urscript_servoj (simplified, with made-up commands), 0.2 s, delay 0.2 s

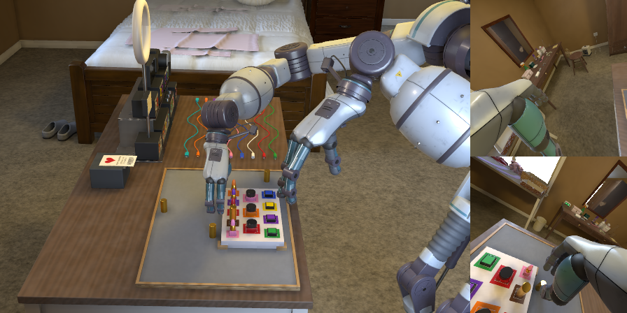R joints 86 50 -74 91 88 -51 -23, 768 -194 116, 0 1 -100, 54 84 1, 32, tips 21 32 153, 33 84 154, 9 84 154. L joints 97 48 -52 109 51 -105 63, 749 258 432, 0 0 -100, -94 -34 0, 119, tips 22 14 152, 30 -130 154, 6 -130 154. Torso joints 487. Camera 1245 1067 962, -34 -82 -46, -93 38 2
right: servoj([1.4975, 0.8762, -1.2831, 1.5943, 1.5289, -0.8895, -0.4051])
right: rq_move(187)
right: set_thumb([0.021, 0.032, 0.153])
right: set_index([0.033, 0.084, 0.154])
right: set_middle([0.009, 0.084, 0.154])
left: servoj([1.6971, 0.8358, -0.9156, 1.9019, 0.8944, -1.8360, 1.1003])
left: rq_move(0)
left: set_thumb([0.022, 0.014, 0.152])
left: set_index([0.030, -0.130, 0.154])
left: set_middle([0.006, -0.130, 0.154])
set_torso([0.487])

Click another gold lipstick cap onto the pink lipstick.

right: servoj([1.4728, 0.8336, -1.2951, 1.5387, 1.4499, -0.8442, -0.3271])
right: set_thumb([0.022, 0.032, 0.153])
right: set_index([0.033, 0.084, 0.155])
right: set_middle([0.008, 0.084, 0.154])
left: servoj([1.6967, 0.8363, -0.9151, 1.9021, 0.8953, -1.8356, 1.1004])
